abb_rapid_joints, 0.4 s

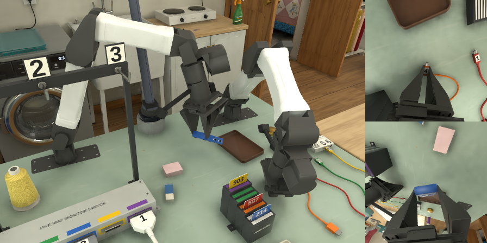R joints 68 20 82 60 95 -45, 254 60 120, 20 24 -95, -90 -34 -27, 50. L joints 17 42 75 76 93 -6, 394 211 14, -20 11 -97, 40 92 2, 11. Camera 856 -271 607, -76 35 -55, 41 91 1
T_ROB_R: MoveAbsJ [68.2,20.4,81.8,60.4,95.3,-44.5], vmax, fine, tool0;
T_ROB_R: g_MoveTo 49.6;
T_ROB_L: MoveAbsJ [17.1,42.4,74.7,75.9,92.8,-6.0], vmax, fine, tool0;
T_ROB_L: g_MoveTo 11.1;

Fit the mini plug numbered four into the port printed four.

T_ROB_R: g_MoveTo 39.6;
T_ROB_L: MoveAbsJ [17.1,42.5,74.5,76.1,92.8,-6.1], vmax, fine, tool0;
T_ROB_L: g_MoveTo 20.1;
